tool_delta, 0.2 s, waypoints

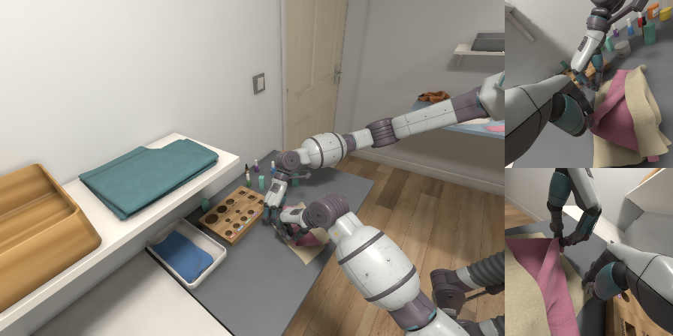R 24 734 677, -9 99 -13, -59 -16 -79, 0, tips 20 54 152, 31 64 155, 6 63 154. L 87 698 561, -2 100 2, 77 3 -64, 0, tips 22 -51 151, 29 -70 153, 6 -69 153. Base. Camera 755, -5 57 82, 100 9 0

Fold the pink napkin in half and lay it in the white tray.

R500500501t503512496i498488495m500497499 L500500499t501492497i500508498m500502500 B500500500
